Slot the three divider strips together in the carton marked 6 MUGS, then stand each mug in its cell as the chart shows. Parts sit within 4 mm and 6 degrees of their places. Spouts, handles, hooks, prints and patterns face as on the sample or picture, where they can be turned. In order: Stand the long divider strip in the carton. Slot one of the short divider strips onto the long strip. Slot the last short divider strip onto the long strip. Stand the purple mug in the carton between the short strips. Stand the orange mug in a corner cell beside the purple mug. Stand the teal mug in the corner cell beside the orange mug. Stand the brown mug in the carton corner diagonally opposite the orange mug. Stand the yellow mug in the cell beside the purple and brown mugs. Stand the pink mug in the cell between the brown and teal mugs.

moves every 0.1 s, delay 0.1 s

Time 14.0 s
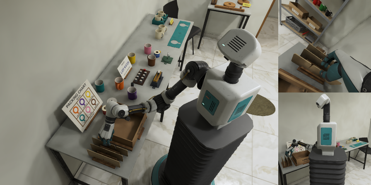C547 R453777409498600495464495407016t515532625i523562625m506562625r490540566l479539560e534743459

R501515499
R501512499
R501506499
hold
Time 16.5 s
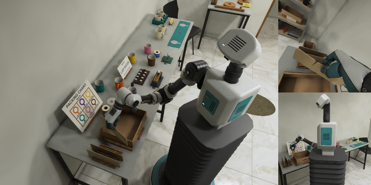C547 R461756424496600496426495433000t515541624i524554625m506554625r490541558l479540552e541744474

R517499531501530499500r500501499l500501499
R516499532501530499500
R517499532501530499500
R517499532501530500500r499501499
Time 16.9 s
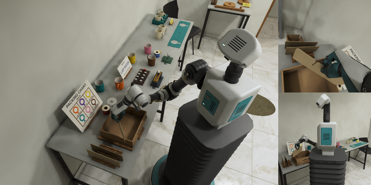C547 R468756438496600498404495471000t515541624i524554625m506554625r490542557l478541551e552745483

R516500529501528500500
R513500525500524499500
R510499518500518499500
R506499512501512499500
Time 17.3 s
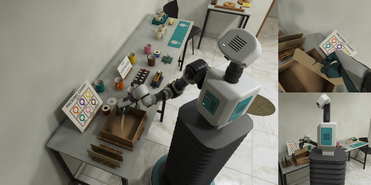C547 R474756450495600500400496508000t515541624i524554625m506554625r490542556l478541551e559745488

R503500505501506500500
hold
hold
hold
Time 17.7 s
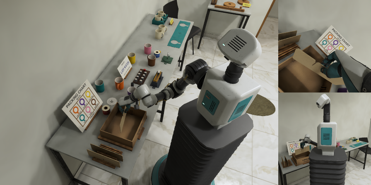C547 R475756452495600501401495516000t515541624i524554625m506554625r490542556l478541551e560745489

hold
Ri497490496r500501500
R500499497
R500500497
hold
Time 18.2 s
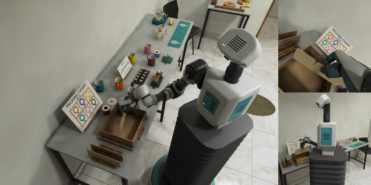C547 R475756452496600501401496516000t515541624i523554625m506554625r490543556l478541551e560745488

hold
hold
R497505498499499500500
R495511497499497501500
R497514498
